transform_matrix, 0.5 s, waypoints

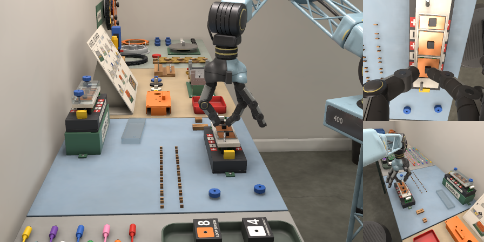R 471 -184 123, -1 -3 -100, -94 33 0, 13, tips 0 -19 176, 30 101 174, 0 17 178, -30 104 172. Camera 1043 862 558, -37 -86 -35, -92 39 0
matrix: -0.330 -0.944 -0.005 0.471 -0.944 0.330 -0.026 -0.184 0.027 -0.003 -1.000 0.123; gripper: 0.013; thumb: 0.000 -0.019 0.176; index: 0.030 0.101 0.174; middle: 0.000 0.017 0.178; ring: -0.030 0.104 0.172

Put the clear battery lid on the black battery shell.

matrix: -0.362 -0.932 -0.017 0.538 -0.932 0.362 -0.013 -0.292 0.019 0.011 -1.000 0.131; gripper: 0.035; thumb: 0.000 -0.032 0.176; index: 0.030 0.123 0.157; middle: 0.000 0.030 0.178; ring: -0.030 0.123 0.158
